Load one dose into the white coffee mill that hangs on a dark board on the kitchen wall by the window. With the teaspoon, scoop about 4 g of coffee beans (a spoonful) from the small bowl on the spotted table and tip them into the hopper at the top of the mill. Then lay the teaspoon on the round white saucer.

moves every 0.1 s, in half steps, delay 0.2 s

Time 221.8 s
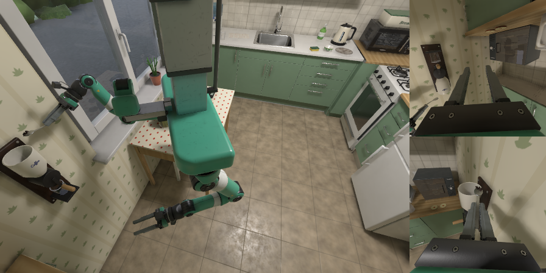C547 R329634391442538428423500563008e400660439 L420719311406510468532500405038e536713354

hold
hold
hold
hold
hold
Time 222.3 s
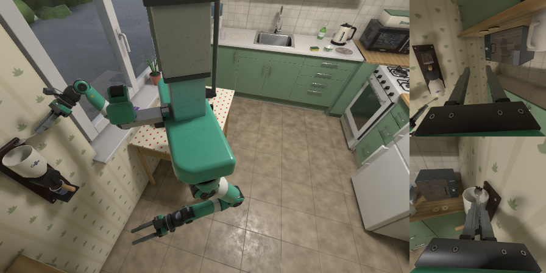C547 R328634383443538427421500562008e397660429 L421719304407510466534500406038e536713347

hold
R499500498
R496502493
R491506482
R482512466501500502500
R476518453503500503500
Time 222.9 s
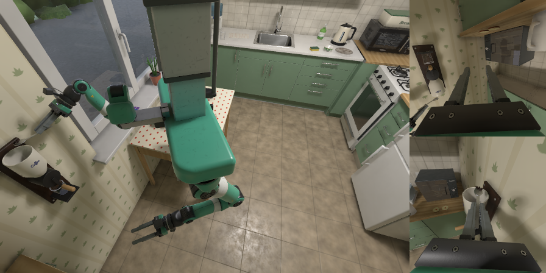C547 R328634382443538427421500562008e397660429 L421719304407510466534500406038e536713348

R475520449510500512500
R479520456518500520500
R487518468530502533500
R494514481539502541500
R499510490545502547500
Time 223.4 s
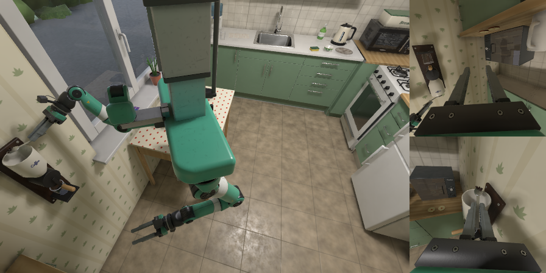C547 R324637374441538429421492561008e397660424 L421719304407510466534500406038e536713348

R501506496547500549500
R501502498544500544500
R502500499535500536500
hold
R503498503509500508500
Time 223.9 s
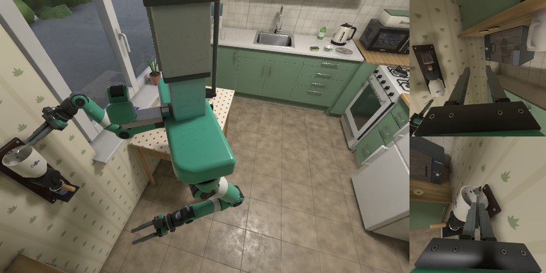C547 R324639373430538439428457555008e399665417 L421719304407510466534500406038e536713347

R506494513491500492500
R510488522479500477500
R515484531465500464500
R517480539456500455500
R518482541453500451500
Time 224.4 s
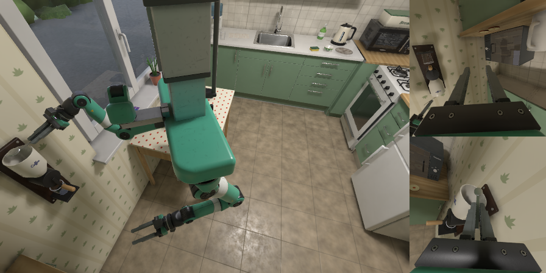C547 R325638374429537440430453554008e399666416 L421719304407510466534500406038e536713347

R518480541453498453500
R516484533461498459500
R512488526470498469500
R509492516
R505496509491500490500
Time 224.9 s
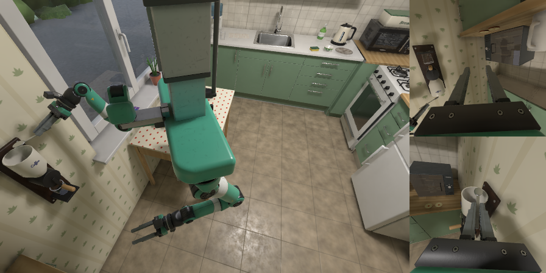C547 R328635381440538429422491561008e397661426 L421719304407510466534500406038e536713347

hold
hold
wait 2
B499498499
B496492496
B491483491
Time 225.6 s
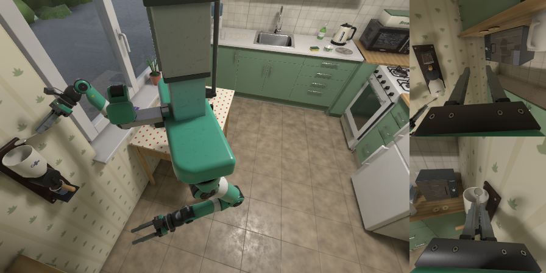C547 R329634383443538427421500562008e397660429 L421719304407510466534500406038e536713347

B486474486
B481465482
B477458478
B473451474
B470445471
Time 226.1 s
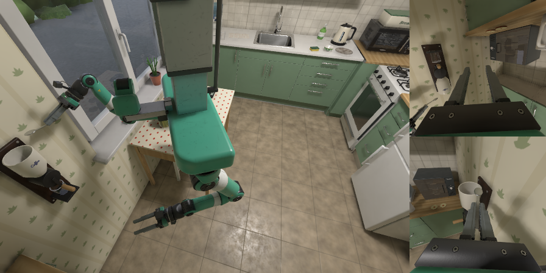C547 R331634395441538429423500564008e401660442 L421719314406510469532500405038e537713356

B467440468
B465437466
B464435465
B463434465
B463434465
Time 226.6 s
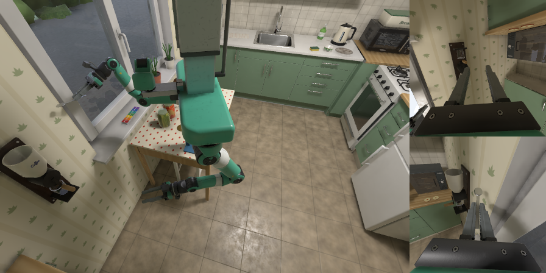C547 R342634444434538435430500572008e416660481 L422719354403510479521500402038e542713381

B464436466
B467439468
R498500499 B469444470
B472449473
B476456476
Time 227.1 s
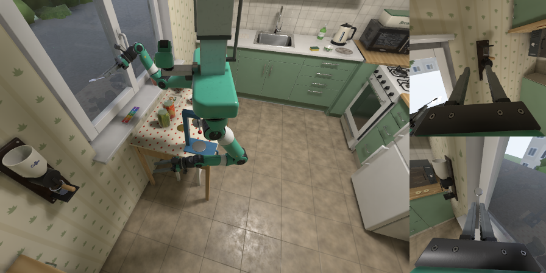C547 R360634496426538444439500579008e438660524 L429719397401510490510500400038e551713410

B480463480
B485471484
B489480490
R499500498 B495490495
hold
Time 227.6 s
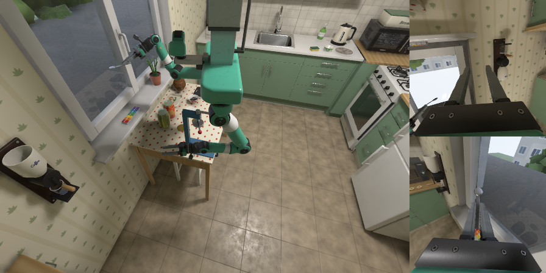C547 R375634529422538450446500584008e455660550 L437719424401510498502500400038e559713428

hold
hold
hold
hold
R501502502
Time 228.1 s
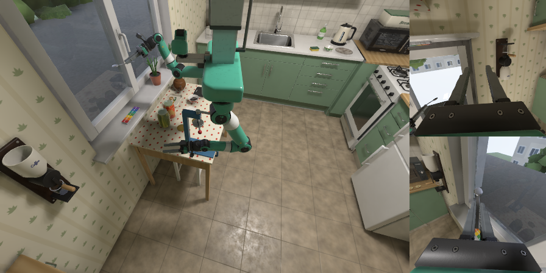C547 R377634532422538450446500584008e457660553 L437719427401510499501500400038e560713430

R505510511500502500500
R513524523499506498500
R527546542501512496500
R539568564500518494500
R557594588502524491500
R573616610502528491500
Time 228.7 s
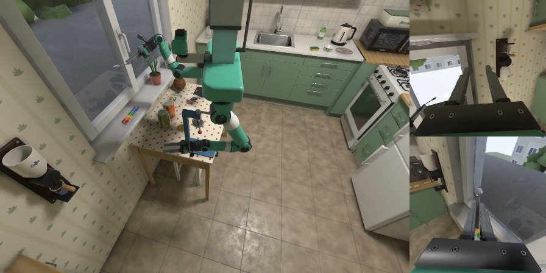C547 R378637535421538452448500586008e458663554 L438719427401510499501500400038e560713430

R588636625501532489500
R598646632501536487500
R607650634501538487500
R613650632501538487500
R618650628501538487500
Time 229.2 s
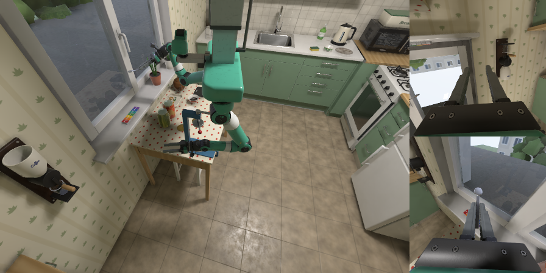C547 R391657554416542467465502593008e469683561 L438719427401510499501500400038e560713430

R622650627500538485500
R627650622500538485500
R632652618500538485500
R637652613500538485500
R641652607502538485500
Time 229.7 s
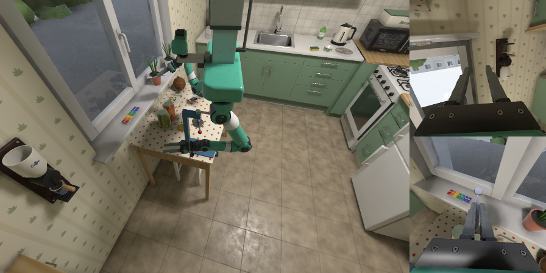C547 R411682576414548486486504599008e491704564 L438719427401510499501500400038e560713430

R644650602500538485500
R647650599500538485500
R650650594500538485500
R653650589499540484500
R657652582499540484500
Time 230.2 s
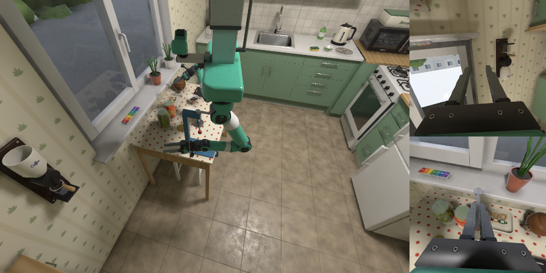C547 R439713598418556508513504599008e513717555 L438719427401510499501500400038e560713430

R658654577499542484500
R657652569499540484500
R652646564499540484500
R636632554498536486500
R617614545499532488500
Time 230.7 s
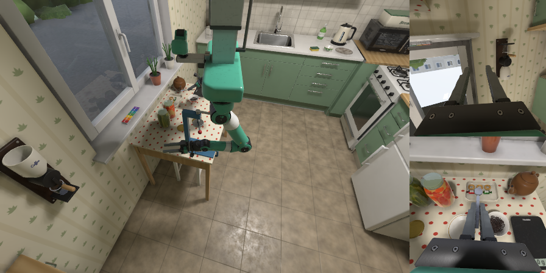C547 R467741614428563527537502593008e525722543 L438719427401510499501500400038e560713430

R590588532499524490500
R567564522500518492500
R541538513
R521520507499506496500
hold
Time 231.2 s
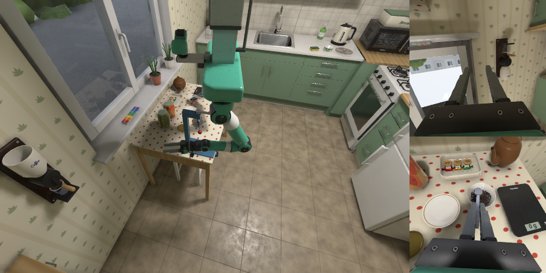C547 R489761622439569540554500584008e528723538 L438719427401510499501500400038e560713430

hold
hold
R496504501493502498500
R492508500486504494500
R485516500475508486500
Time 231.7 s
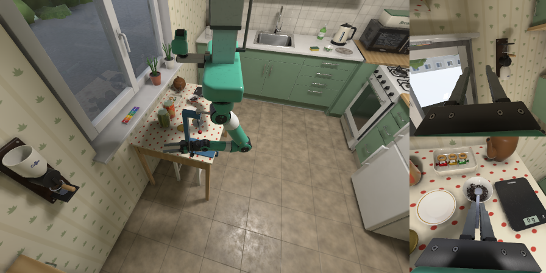C547 R491764623441570541557499582008e528723538 L438719427401510499501500400038e560713430

R479522500465512481500
R477528498458514477500
R477528500454516478500
R480524504453520482500
R483520507454522486500
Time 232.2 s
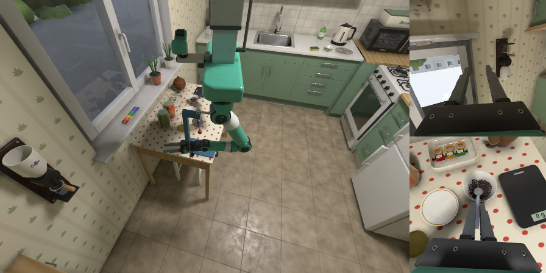C547 R489767623449580532561507579008e527722544 L438719427401510499501500400038e560713430

R484516509464520490500
R484516511476514495500
R483516513498502499500
R484518515516490504500
R484516517533480505500
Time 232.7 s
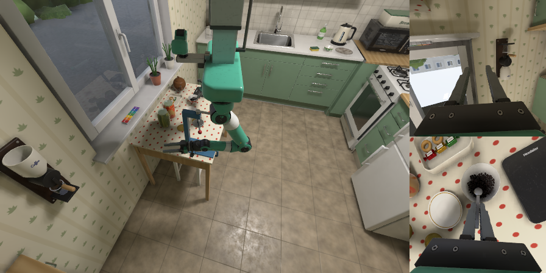C547 R485771624460590515571521567008e522718557 L438719427401510499501500400038e560713430

R488514516541476507500
R492508515546476508500
R497502511544478508500
R506492507536484508500
R515482502525490507500
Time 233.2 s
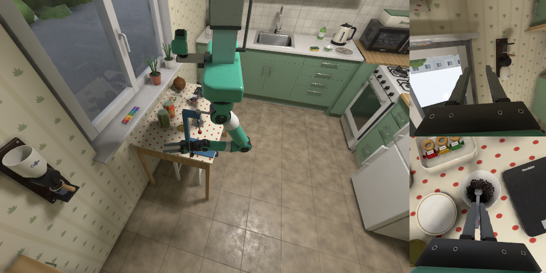C547 R482774627454585527562509578008e523719553 L438719427401510499501500400038e560713430

R525478501509498502500
R534478501493504496500
R536482502475510493500
R535484505462516492500
R524494505456522492500
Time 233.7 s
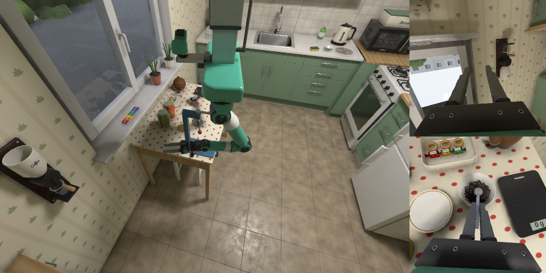C547 R485771628451580534558501581008e525721547 L438719427401510499501500400038e560713430

R512500507454524492500
R498508509459524493500
R490512509467520495500
R484514511487510498500
R480516510506496500500
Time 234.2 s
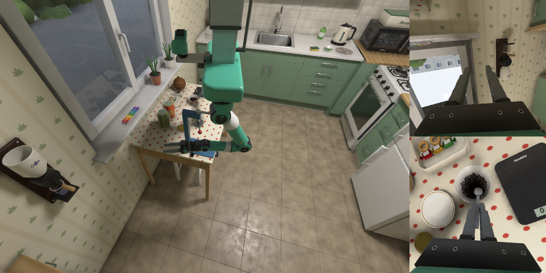C547 R489770629459589517569519570008e524717558 L438719427401510499501500400038e560713430

R479516506526484503500
R478516504537478506500
R480512502544476508500
R483508499546476508500
R490496495540480509500
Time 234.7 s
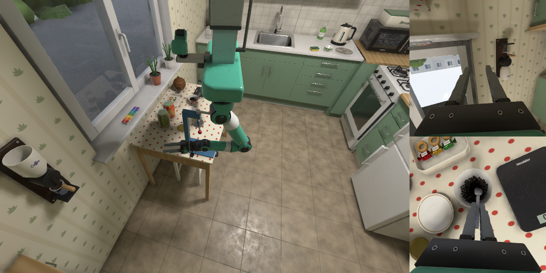C547 R485773631457588521566514574008e523717560 L438719427401510499501500400038e560713430

R501488489532486510500
R510480485518494505500
R518478482504500501500
R521478479486506496500
R522482481473512493500
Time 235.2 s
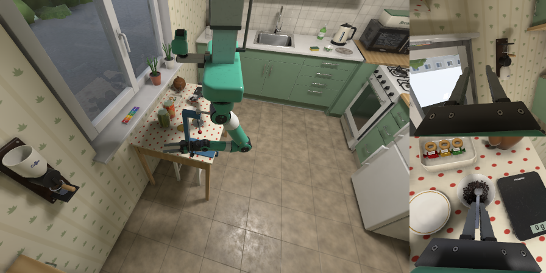C547 R485772629450579535557500582008e525721549 L438719427401510499501500400038e560713430

R516488485462516492500
R512496490458520491500
R502504499456524492500
R495510504456526492500
R490512509465522493500
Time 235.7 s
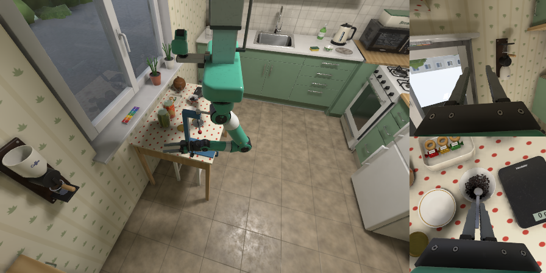C547 R488770626456587524564512576008e525720551 L438719427401510499501500400038e560713430

R486512510
R484512511498502499500
R484514509511492503500
R484514509524486505500
R484512509531482506500
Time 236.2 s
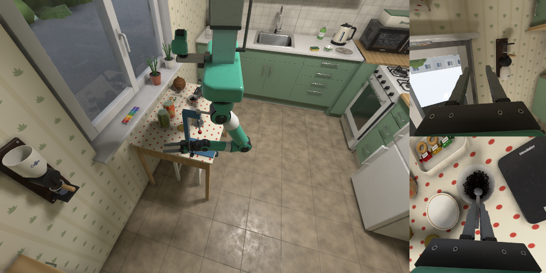C547 R486772628461591513572522566008e522716561 L438719427401510499501500400038e560713430

R486510508535480507500
R486506508535480507500
R491506505536484510500
R498508501536486517500
R507510494538490522500
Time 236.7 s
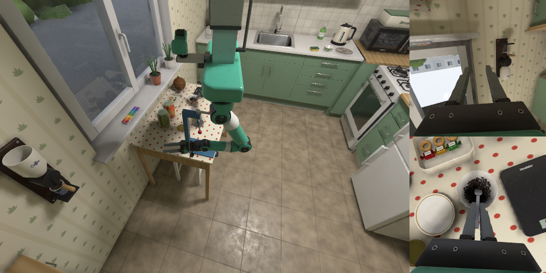C547 R483774629456586524564512576008e523719556 L438719427401510499501500400038e560713430

R514514490538492531500
R518516489539494535500
R519518488536498538500
R518518491531500535500
R514514492523502529500
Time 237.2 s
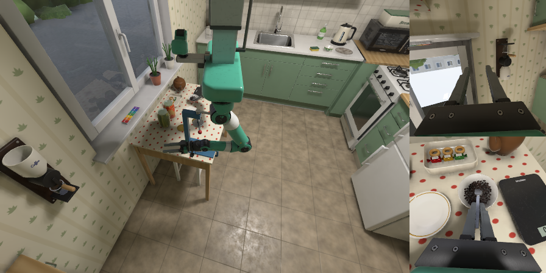C547 R484776628440569540557501582008e526722545 L438719427401510499501500400038e560713430

R509510495516502518500
R504506499507500510500
hold
R500502500
hold
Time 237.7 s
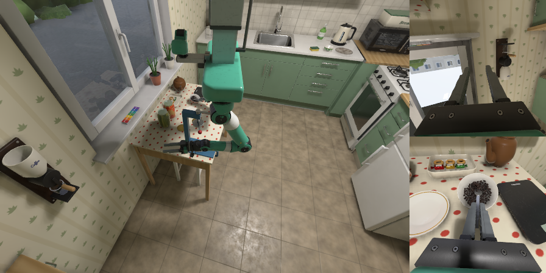C547 R486778627430552549557500582008e528723540 L438719427401510499501500400038e560713430

hold
hold
hold
R499502498502500499500
R499502498502500501500
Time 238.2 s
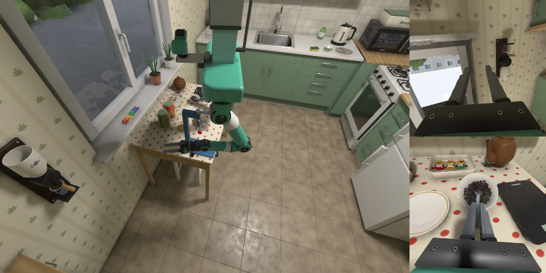C547 R487778627430552549557500582008e529723541 L438719427401510499501500400038e560713430

R499504498506500507500
R499502498507500510500
R500502500510500514500
R500500500511500516500
R501498502510500514500
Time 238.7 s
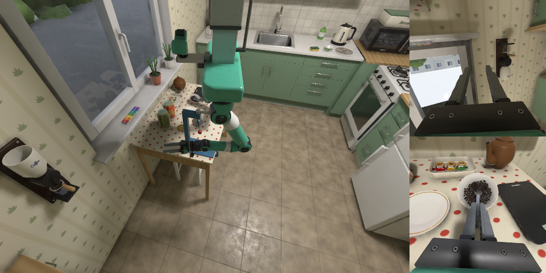C547 R487779626428549550557500582008e529723540 L438719427401510499501500400038e560713430

R501498502508500512500
R501496502507500510500
R499496502507500509500
R498494501504500507500
R496494501504500505500
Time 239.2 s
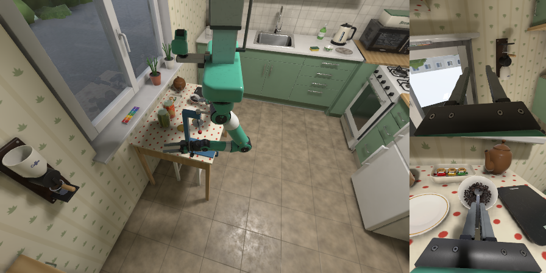C547 R487778626425540552557500582008e529723542 L438719427401510499501500400038e560713430

R495492504501500502500
R493490504
R491488507499500498500
R489486505
R491484505
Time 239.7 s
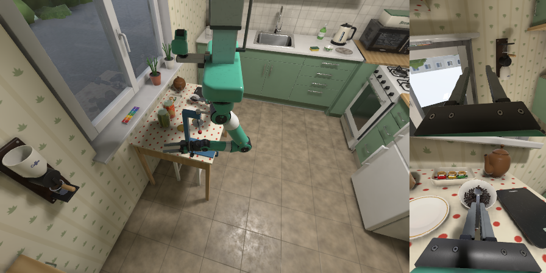C547 R486777627424537553557500582008e529722543 L438719427401510499501500400038e560713430

R491480505
R493480504
R493482506501500502500
hold
hold
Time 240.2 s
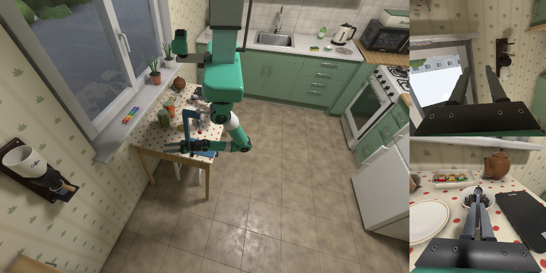C547 R484774628424537553557499582008e529723542 L438719427401510499501500400038e560713430

hold
R500498500
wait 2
R489492499500496500500
R475480499500492500500
R452460499499484498500
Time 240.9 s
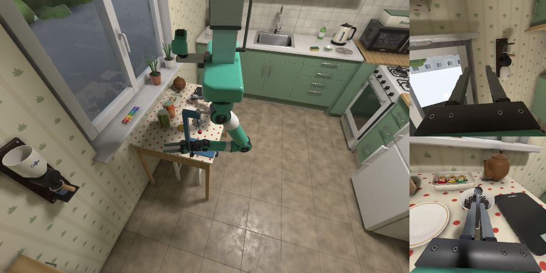C547 R484772628424537553557500582008e529723542 L438719427401510499501500400038e560713430

R429438498499478498500
R400414493499468498500
R378394487500462500500
R361378480500458500500
R352370470500456500500
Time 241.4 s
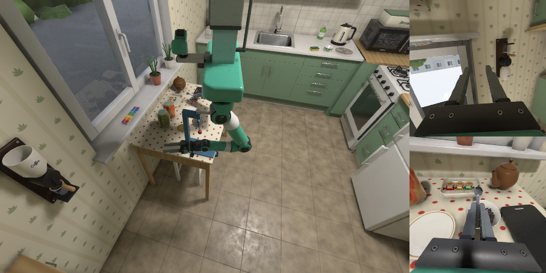C547 R473763628418538543547499588008e528722543 L438719427401510499501500400038e560713430

R351366460500456500500
R351362451501456502500
R354362442499458502500
R358360433499460502500
R361362423498460501500
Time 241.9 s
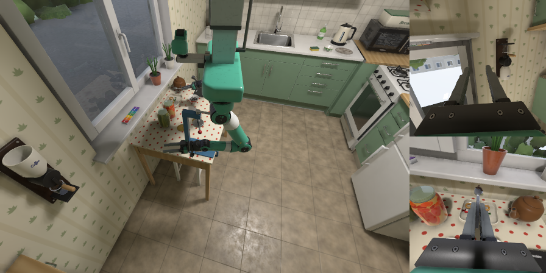C547 R446739622410538520521499598008e521720552 L438719427401510499501500400038e560713430

R366362418500462500500
R372360410500464500500
R377360404500466500500
R383360398500466500500
R386360393500468500500
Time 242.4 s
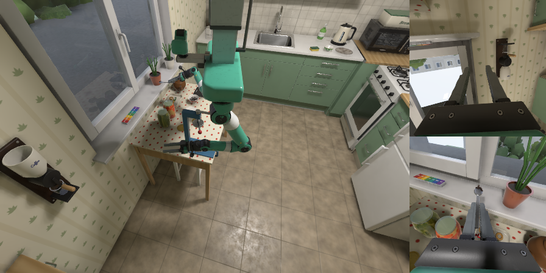C547 R420713608408538497497500600008e509713562 L438719427401510499501500400038e560713430

R393360387501468502500
R397360382499470502500
R406362377499472502500
R412360374498472501500
R419360369500474500500
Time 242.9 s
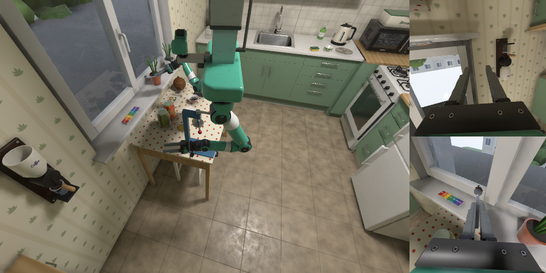C547 R401690590410539480478499598008e491701568 L438719427401510499501500400038e560713430

R424360366500474500500
R433360361500476500500
R441360359500476500500
R448362357500478500500
R458370360501478498500
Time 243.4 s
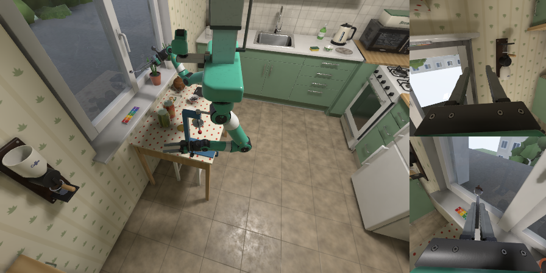C547 R384662563415539464461500592008e472684566 L438719427401510499501500400038e560713430

R467384372501482498500
R479402390501484498500
R486426417501488498500
R492448438501492498500
R496470464501494498500
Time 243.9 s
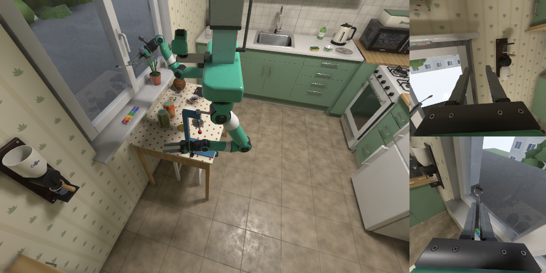C547 R377639539421541454449500586008e459664557 L438719427401510499501500400038e560713430

R498484480
hold
hold
hold
hold
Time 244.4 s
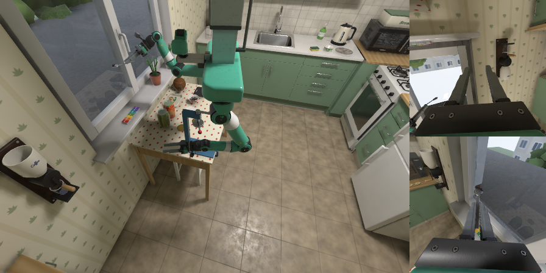C547 R377634532423542451446500584008e456657553 L438719427401510499501500400038e560713430

B501502501
B504508504
B508517508
B513526513
B517535517
B521543521
B524550525
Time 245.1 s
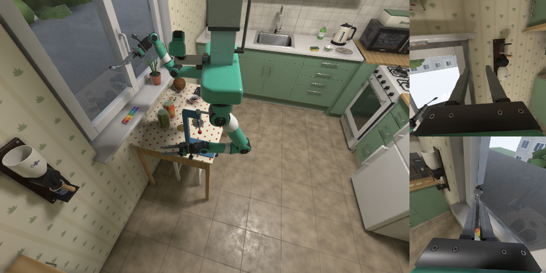C547 R373634524424542450445500583008e452657546 L436719420401510497503500400038e558713425

B526556528
B529562531
B530566532
B532568533
B532568534
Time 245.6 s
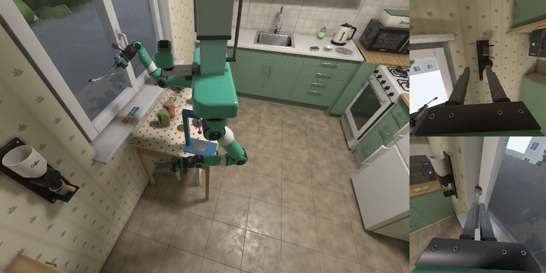C547 R356634487429542444438500578008e433657515 L428719389401510489511500401038e549713404

B532568534
B531567533
B529564531
B528560530
B525555527
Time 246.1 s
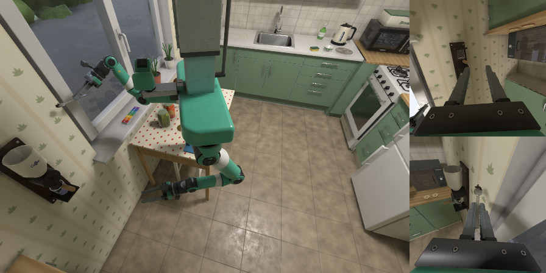C547 R338634434436542436429500570008e412657471 L421719345403510477523500403038e541713374

B523548524
B519540520
B516532516
B511524512
B507514507
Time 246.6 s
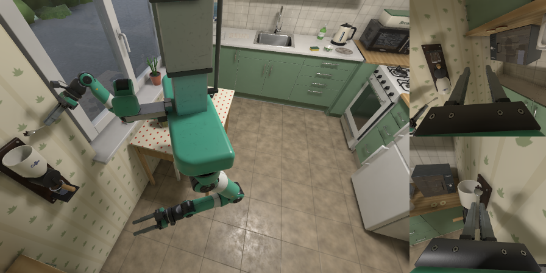C547 R330634395442542431423500564008e400657436 L420719313405510469531500405038e536713351

hold
hold
hold
hold
hold
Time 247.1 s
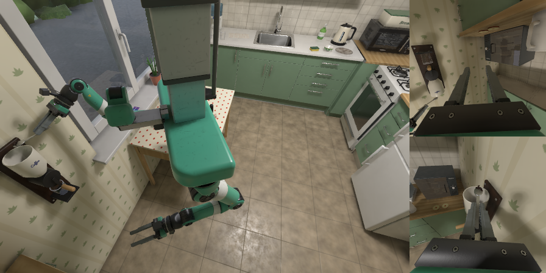C547 R328634381444542429422500562008e397657427 L420719302406510467534500406038e535713345

hold
R496502493
R492506486
R483512471
R478518460503500503500
